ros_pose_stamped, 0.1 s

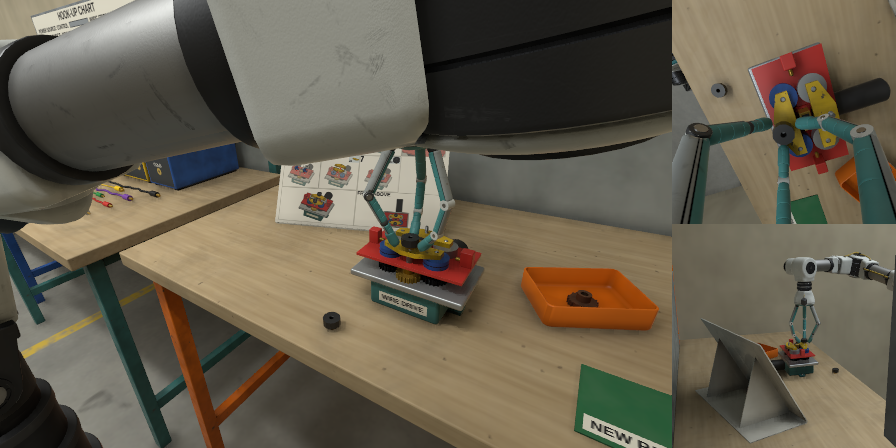R 452 -413 950, 0 0 -100, 63 -77 0, 34, tips 0 -23 199, 20 11 200, -20 11 199. Base. Camera -4 -593 1205, 74 52 -42, 55 -83 -5
pose: {position: {x: 0.4522, y: -0.4127, z: 0.9500}, orientation: {x: 0.942, y: 0.335, z: 0.001, w: 0.001}}
gripper: {position: 0.0338}
thumb: {thumb_x: 0.0000, thumb_y: -0.0233, thumb_z: 0.1992}
index: {index_x: 0.0202, index_y: 0.0115, index_z: 0.1995}
middle: {middle_x: -0.0204, middle_y: 0.0113, middle_z: 0.1994}
base: {forward: 0.0000, left: 0.0000, turn_left: 0.000}

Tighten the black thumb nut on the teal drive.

pose: {position: {x: 0.4518, y: -0.4124, z: 0.9496}, orientation: {x: 0.800, y: 0.600, z: 0.002, w: 0.000}}
gripper: {position: 0.0265}
thumb: {thumb_x: 0.0000, thumb_y: -0.0193, thumb_z: 0.1992}
index: {index_x: 0.0162, index_y: 0.0095, index_z: 0.1995}
middle: {middle_x: -0.0164, middle_y: 0.0093, middle_z: 0.1993}
base: {forward: 0.0000, left: -0.0001, turn_left: 0.000}
